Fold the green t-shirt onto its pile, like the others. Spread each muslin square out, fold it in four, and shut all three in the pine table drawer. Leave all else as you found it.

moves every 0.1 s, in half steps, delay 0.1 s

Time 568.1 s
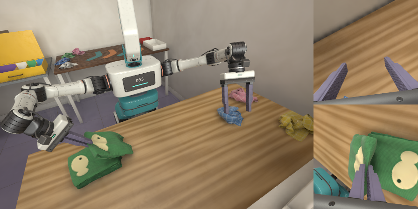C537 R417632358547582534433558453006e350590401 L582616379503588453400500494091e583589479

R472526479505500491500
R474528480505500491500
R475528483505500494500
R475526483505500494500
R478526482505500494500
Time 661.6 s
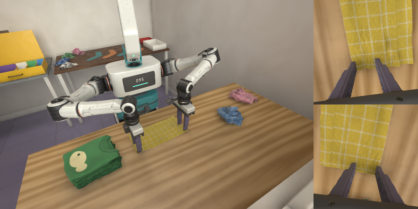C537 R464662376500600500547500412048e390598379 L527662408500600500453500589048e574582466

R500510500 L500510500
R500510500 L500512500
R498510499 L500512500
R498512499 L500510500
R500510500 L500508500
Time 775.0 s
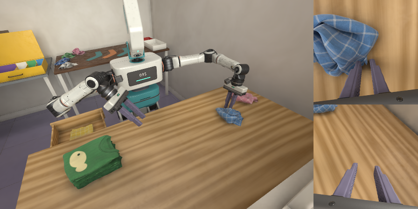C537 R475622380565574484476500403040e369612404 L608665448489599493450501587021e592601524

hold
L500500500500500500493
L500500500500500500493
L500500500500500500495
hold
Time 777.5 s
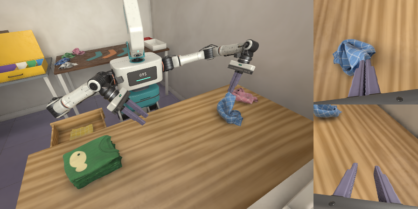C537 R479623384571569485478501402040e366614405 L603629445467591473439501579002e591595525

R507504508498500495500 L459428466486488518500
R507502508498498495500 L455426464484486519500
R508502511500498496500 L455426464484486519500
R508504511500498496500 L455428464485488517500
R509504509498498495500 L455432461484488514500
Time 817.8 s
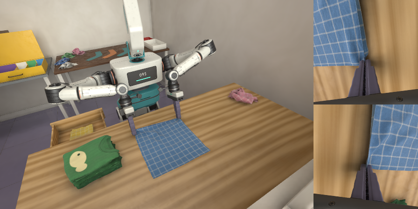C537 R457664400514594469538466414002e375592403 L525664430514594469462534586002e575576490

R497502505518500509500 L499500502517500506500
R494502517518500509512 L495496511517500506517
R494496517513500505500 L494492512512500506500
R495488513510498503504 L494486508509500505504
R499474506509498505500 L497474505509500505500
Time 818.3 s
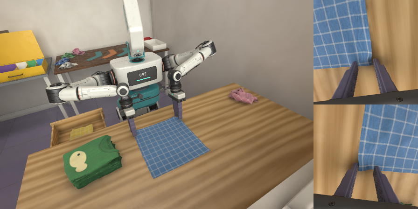C537 R456663402508598483539481410042e377592402 L524663432508598482461519590042e575578489

R504464497509500505500 L501464498509500505500
R510460485507500504500 L506462483507500504500
R517464471507500504500 L512466468507500504500e488490489
R525468459507500504500 L517472457508500502500
R529472452509500505503 L522476448508500502500
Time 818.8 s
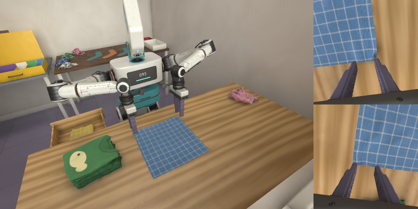C537 R459654398504599490540489409042e380589402 L526654427504599490460511591042e574576489

R531484444507500504500 L524486440507500504500
R534498437507500504500e546496489 L524496436507500504500
R535506435505500503500 L525506437505500503500
R533508436504500502500 L525510437505500503500
R529514443504500502500 L523514442504500502500
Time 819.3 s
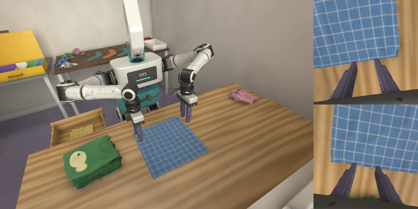C537 R468652382501600498541498409045e393588399 L532652411501600498460502592042e569579479

R524516449504500502500 L520516452503500499500
R513510471 L512512472
R505504491 L505504491500500500500
hold
R500500500
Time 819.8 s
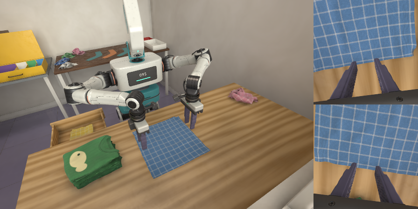C537 R472654373500600500541500409045e401590397 L536654402500600500460500592042e564584472

hold
hold
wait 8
R502508496 L500508496
R504518493 L502516492
R504526493 L503524490
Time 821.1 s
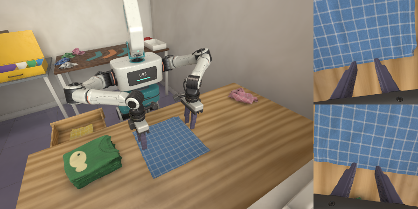C537 R472655373500600500541500409045e401590397 L536655402500600500460500592042e564584471

R504530493 L505530491
R502532496 L503532495
R499532497 L500532496
R498526499 L498528499e499504497
R498520499 L500520500
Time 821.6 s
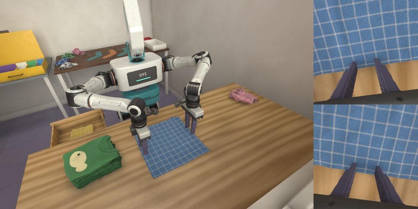C537 R473663371500600500541500409045e402594396 L536663400500600500460500592042e564588469

R500512500 L500510500
R500504500
R500502500500500500497
hold
hold
R500502500500500500496
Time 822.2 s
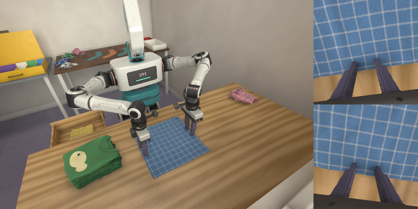C537 R472665371500600500541500409045e402595396 L536665400500600500460500592042e564588469

hold
R500502500500500500503
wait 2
R501502498500500500497 L501502498500500500497
R502502496500500500492 L502502496500500500492
R502502496
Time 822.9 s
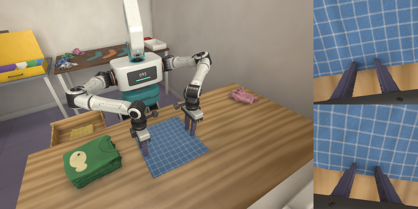C537 R472665371500600500541500409044e402595396 L536665400500600500460500592042e564588469

R502502496500500500494 L502502496500500500490
R503502495 L502502496
R503502495500500500495 L502502496500500500492
R502502496 L502502496
R502502496500500500494 L502502496500500500494
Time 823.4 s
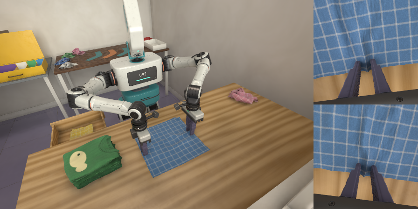C537 R473665370500600500541500409024e403595396 L537665399500600500460500592024e564588469

R502502496 L503502495
R502502496500500500495 L503502495500500500495
R503502495
R503502495500500500493 L500502496500500500493
R502502496500500500493 L501502494500500500493
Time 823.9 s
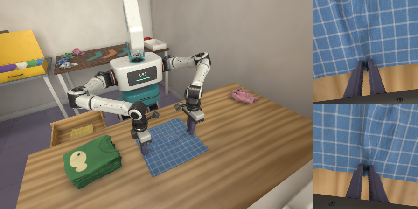C537 R474665369500600500541500409005e403596396 L537665398500600500460500592005e563589468

R500502496500500500495 L502502496500500500495
R500502496 L502502496
R502502496 L503502495
hold
R501502498
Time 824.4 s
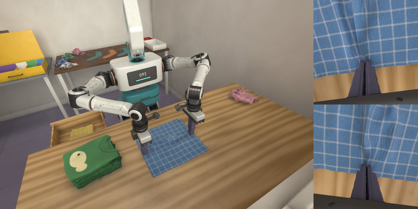C537 R474665368500600500541500409002e404596396 L537665397500600500460500592002e563589467

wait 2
R501484498498500499500 L501484498498500499500
R501464498496500498500 L502464496496500498500
R500446496495500497500 L502448496495500497500
R500440496493500496500 L504440496495500497500
R501436494493500496500 L507436490493500496500
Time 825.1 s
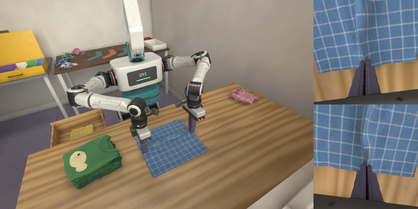C537 R474659368501600497541497409002e403593396 L538659397501600497460503592002e562586469

R505432491493500496500e496464512 L506432488490500497500
R507430486489500495500 L505428485489500495500
R507428481487500495500 L509428482488500494500
R509432478487500495500 L510432476488500494500
R512440472488500494500 L512440472487500495500
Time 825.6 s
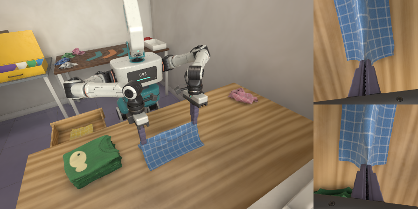C537 R475640364505599488540487409002e402584399 L540640393505599488460513591002e561578472

R514452469488500494500 L513452471488500494500
R514462467487500495500 L514462467488500494500
R515472465487502495500 L515472465489500495500
R515482470489500495500 L514482469489500495500
R506502488 L505502487
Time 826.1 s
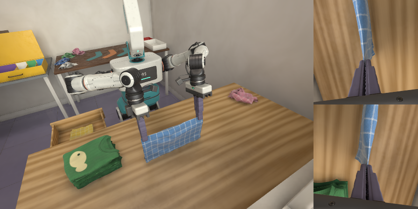C537 R479627356510597477539475411002e405580401 L543627385510597478461525589002e557574471

R496522507496500498500 L496520507495500497500
R490530520496500498500 L492530521496500500500e524496523
R488530528496500498500 L488528528497500501500
R485528535 L484528537498500499500
R481528542 L483530543498500499500
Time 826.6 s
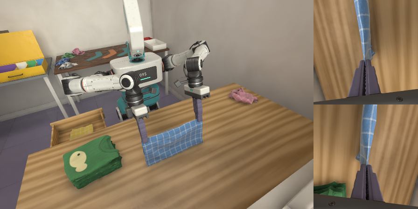C537 R478632358512595472539470413002e400582400 L542632386512595472462530587002e561573475

R479532546498500499500 L482532545
R480536544e464504504 L482536545500500500500
R480540544 L480540544
R482542545500500500500 L480544544500500500500
R480546544 L480544544
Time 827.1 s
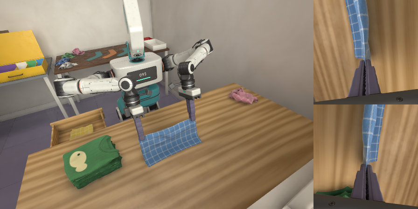C537 R473641370513595471538468413002e390584401 L537641398513595471462532587002e568573482

R481546542 L480544544498500499500
R481544542500500500500 L481544542
R481542542498500499500 L482542540
R482538540 L484540541500500500500e508500511
R483536538 L483536538
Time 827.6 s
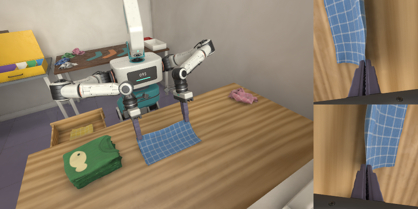C537 R468653381513594469538466414002e383588401 L532653410514594470462533586002e572575486

R484534537500500500500 L484532537
R486530533 L485530535500500500500
R486524533 L486526533
R487520529 L487520529
R494512517e497500501 L494512517
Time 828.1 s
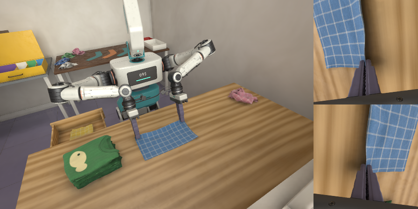C537 R463662391514594469538466414002e380591402 L528662420514594469462534586002e573576487

R497504505e499494502 L497504505
hold
hold
R499498502500500500512 L499500502498500499512
R497498505500500500526 L497498505500500500526
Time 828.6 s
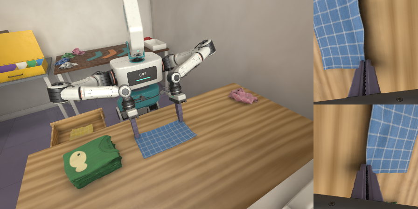C537 R462663393514594469538466414002e379591402 L527663422514594469462534586002e573576487

R498496508 L496494507
R498494508504500502538 L498492508504500502538
R496490507505500503500 L498492508505500503500
R496486507507500504505 L497486505507500504505
R497476505510500503500 L497476505509500505500
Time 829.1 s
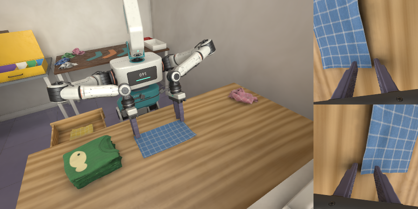C537 R462662395513595471538468413040e379590402 L526662424513595471462532587040e573575488

R499466502509500505504 L499466502509500505504
R501456498509500505500 L501456498512500504500
R502454496511502505500 L501452494511498505500e490484502
R505464498508510502500 L499464488508490506500
R512478504504518497503 L496480482504482504503
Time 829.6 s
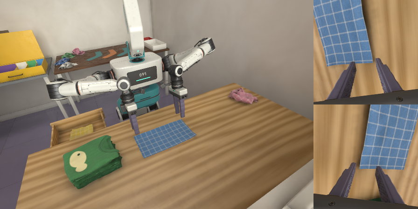C537 R461652396509597480539478411048e380586403 L526652424509598480460522589048e573573489

R514486507501522494500 L494486477502476505500
R515484505499526493500 L495486475502474505500
R514484507499528493500 L496484473502472505500
R514484507499528493504e512480504 L494484472502472505504
R514486507501524494500e512482504 L494486477502476505500
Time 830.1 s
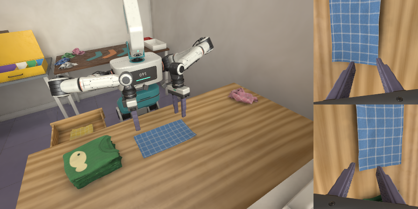C537 R465647397509597479520478405051e384583403 L525647419507598484443517580051e568571485

R512488506501520494500e510488503 L495488479502480505500
R505492503500512496500 L497492487500488504500
hold
R500500500 L500500500
hold
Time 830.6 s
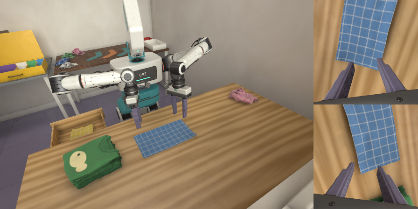C537 R467644398510597478502477403055e386580404 L523644414505599487429513569055e565571482

hold
hold
R507500504501508498500 L496500491502490501500
R515500505502518496503 L492500480502482501503
R519500507501522494500 L490502475501478503500
R521500508501524494504 L490502475501476503504
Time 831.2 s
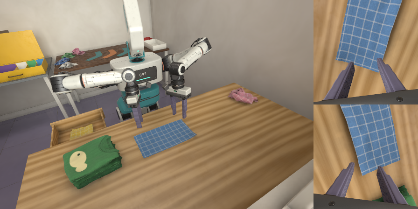C537 R469644399510597478496478403055e388580403 L523644411506599488424512564055e563570480

R522500509500526491500 L489500474501474503500
R524500510500528491500 L486500470500472504500
R524502510503530490500 L485502468500470504500
R527502509503532490504 L486502466501468503504
R527502509501534489500 L484502465503466504500e463500475
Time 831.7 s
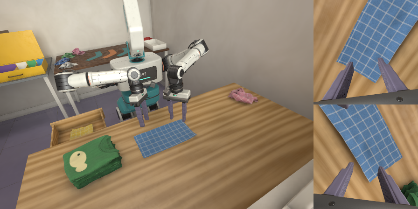C537 R475644401512596476469480407059e394578403 L519645404505599491410509543059e557571473

R529502510501534489500 L483502467502466505500
R529502510501534489500e529484506 L483502467500466504500
R527502509501534489505 L484504465500464504504
R527502509501534489500 L484504465500464504500
R527504509503534490500 L483506467500466504500
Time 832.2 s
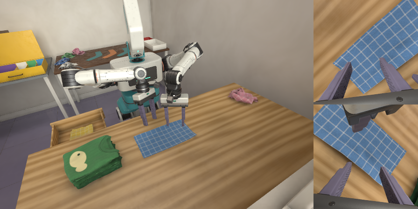C537 R483645404512595473439486422068e402574404 L515645394503600494401504511067e547573465

R528508507503530490500 L484508470501468503500
R527510505501528489500 L486510470501470503503
R526514502500526491500 L486516470499472502500
R524518501500524491503 L487520473499474502500
R523522498500522491500 L488524476500476500500
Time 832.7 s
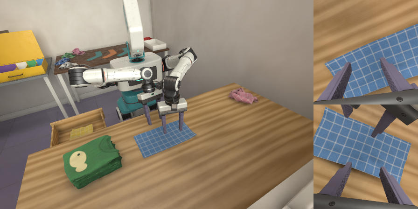C537 R490647405513595470418493443068e410573404 L510648386502600496402501481070e538578458

R522522496502520492500 L488524478500476500500
R521520497502518492500 L489522481499478502500
R519516498501514494500 L491518482499482502500
R509508500499508497500
hold
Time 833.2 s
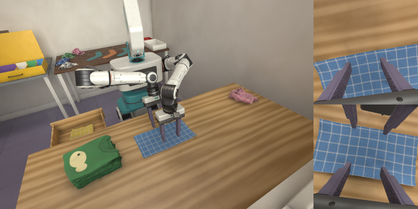C537 R496653405514594469409500458071e416575404 L507654380501600497408500461070e531584454

R500500500 L500500500
hold
hold
hold
R499510502 L500512500502500501500
R499522502 L503522499
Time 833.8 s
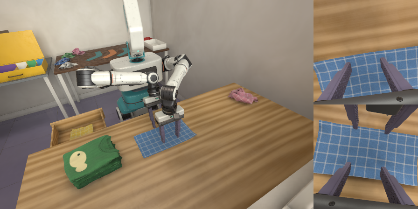C537 R496653405514594468409500460071e417575404 L507654380501600497408500460070e530584453

R501530503 L503530499504500502500
R500532504e508506497 L502530501504500502500
R501528503 L500528500
R501524503 L500524500502500501500
R501518503 L500520500
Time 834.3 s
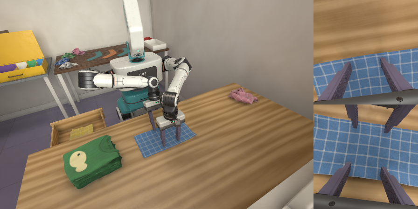C537 R496660405514594468409500460071e419577403 L507662380500600499408500460070e530589452

R500514500 L500516500
R498512499 L500510500
R498508499 L500506500
hold
L500504500
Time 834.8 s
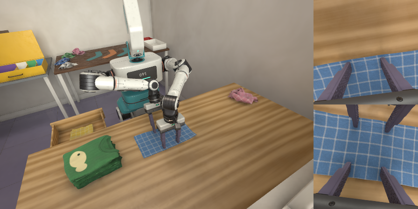C537 R496664406514594468409500459071e419579402 L507665380500600500408500460070e531591451

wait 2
R500502500500500500495 L498504499500500500496
R498502499500500500490 L496504498500500500490
R496502498 L496504498
R496502496500500500490 L494504499500500500490
R496502498500500500493 L494504499500500500494
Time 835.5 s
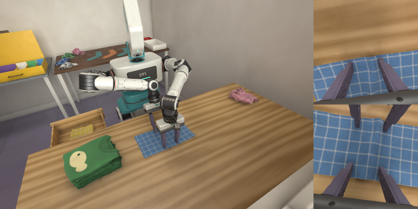C537 R496664406514594468409500460059e419579402 L507665380500600500408500460060e530591451

R496502498500500500490 L494504499502500501490
R496502498 L495504497502500501490
R496502498502500501494 L495504497500500500490
R496502498 L496504500500500500492
R496502498500500500494 L496504500500500500490
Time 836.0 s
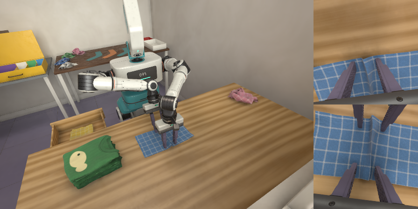C537 R495664405514594469409500460043e418579402 L506665379500600500408500460042e529591451

R495502497 L494504499
R495502497500500500494 L495504497500500500493
L495504497
R496502498500500500494 L496504500502500501494
L494504499
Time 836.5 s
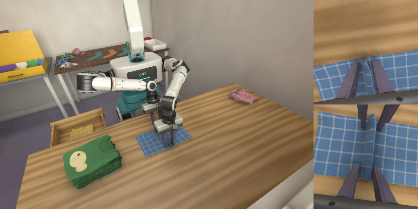C537 R494664405514594469409500460025e416579402 L505665379501600500409500460025e528592450

R497502496500500500494 L494504499500500500494
R496502498 L494504499
R496502498500500500494 L496504498500500500494
R496502498 L495504497
R496502498500500500493 L494504499502500501493
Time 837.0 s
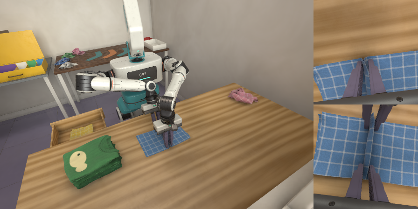C537 R493664404514594468409500460013e415579402 L504665378501600500409500459014e527592450

R495502497500500500493 L494504499502500501493
R495502497 L494504499500500500495
L494504499
L496504498
hold
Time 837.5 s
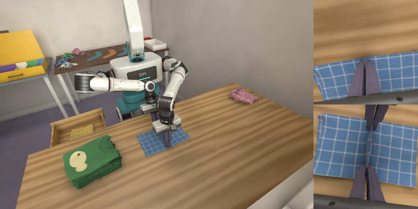C537 R492664404515594468409501460005e414579401 L503665378501600500409501459003e525593450

hold
hold
R498488499 L497492501
R497476501 L495478502
R497464501 L495464502
R496458503 L496458503
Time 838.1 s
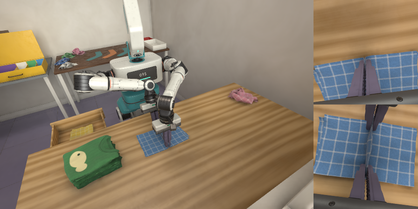C537 R491662404514594469409501459005e413578402 L503663378501600500409501459003e525592450

R496454503 L496454503
R496456503 L496456503
R497462501 L496462503
R497470501 L497470501
R497484501 L497484501
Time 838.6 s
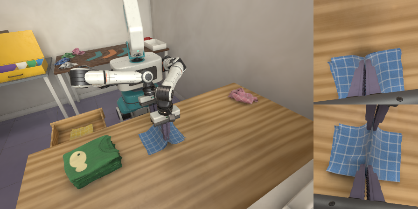C537 R490650405515594468409501459005e410574404 L502651379501600500409500459003e523587451

R500494500
R500500500
hold
hold
R499492502499500502500e501488507 L501490503499500502500
R498482504501498503500 L500480504
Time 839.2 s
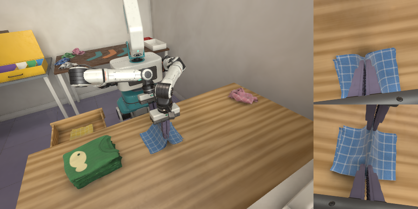C537 R490648405514594468409500460005e410573404 L501649379501600500409500459003e522587451

R497474505 L499474506499498502500
R496474504499498502500 L499474506501496503500
R496472504498496504500 L501472507501496503500
R497470505498494504500 L502470505498496504500
R498468504498494504500 L502470505498494504500
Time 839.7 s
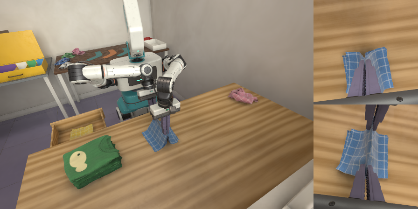C537 R489642406513594468410498457005e409570406 L501643380498600499410498457003e523583453

R497470501498494504500 L504470506498492504500
R496470503498492504500 L504468506498492504500
R496466503498490504500 L505468507498490504500
R497466501498490504500 L505468507498490504500
R498468499498488504500 L508468506498488504500
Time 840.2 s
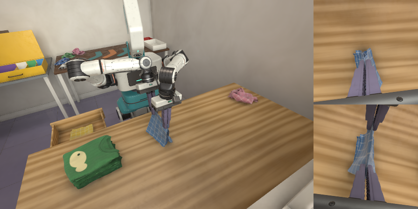C537 R488633407512594468413494451005e408567408 L502634382495600497413495451003e527578455

R496470498497486505500 L508470506498486504500
R496470498496486504500 L508470506497486505500
R499472497496484504500 L511470505496484507500e518476518
R499472493495480506500 L515470505495480506500
R501472489495476506500 L518472505495476506500
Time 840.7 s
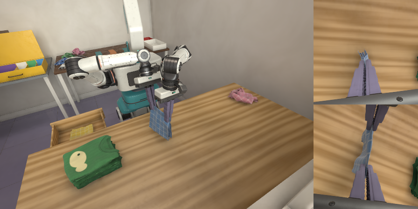C537 R488624406513593467421490440005e407565410 L505626384491599494421489440003e531573459

R502472487495474506500 L521472504495474506500
R504472484495472506500 L524472505495472506500
R506474483493470505500 L524474505495470506500
R506478483490470506500 L524476505493468505500
R507480481490470506500 L524480505493468505500
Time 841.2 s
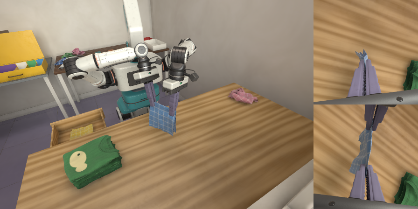C537 R489617403516592465439482423005e405565410 L510618385488598485439481423003e539566466

R508482479493470505500e491500500 L524482505493470505500
R509484478494470504500 L524484505493472505500
R509486478492472503500 L522486505494472504500
R511488479492474503500 L520488501493474501500
R514490478493476501500 L521490499493476501500
